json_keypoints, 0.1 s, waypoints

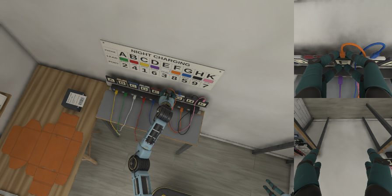R 390 -350 1056, 57 0 -82, 0 100 0, 112, tips 19 -66 131, 19 66 131, -19 66 131, -19 -66 131. L 744 308 987, 77 7 -64, 4 -100 -7, 12, tips 19 14 130, 19 -15 130, -19 -10 129, -19 10 129. Base. Camera 267 294 2227, 32 10 -94, 28 -96 0
{"right": {"points": [322.0, -349.6, 1154.7, 390.5, -415.4, 1056.1, 390.5, -283.7, 1056.2], "thumb": [18.6, -65.9, 131.1], "index": [18.6, 65.8, 131.2], "middle": [-18.6, 65.8, 131.2], "ring": [-18.6, -65.8, 131.2]}, "left": {"points": [652.4, 299.6, 1064.1, 744.8, 291.8, 986.3, 743.6, 324.2, 988.4], "thumb": [18.9, 13.8, 130.0], "index": [18.6, -14.9, 130.2], "middle": [-18.6, -9.9, 129.3], "ring": [-18.6, 10.0, 129.3]}, "base": [0.0, 0.0, 0.000]}

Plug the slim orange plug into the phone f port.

{"right": {"points": [322.0, -350.0, 1154.4, 390.4, -415.7, 1055.8, 390.5, -284.0, 1056.0], "thumb": [18.6, -65.8, 131.2], "index": [18.6, 65.7, 131.2], "middle": [-18.6, 65.7, 131.2], "ring": [-18.6, -65.7, 131.2]}, "left": {"points": [652.6, 299.8, 1064.1, 745.2, 283.7, 985.6, 743.4, 332.5, 988.8], "thumb": [18.8, 21.8, 130.8], "index": [18.6, -22.3, 131.5], "middle": [-18.6, -21.4, 131.4], "ring": [-18.6, 21.4, 131.4]}, "base": [0.2, 0.2, 0.000]}
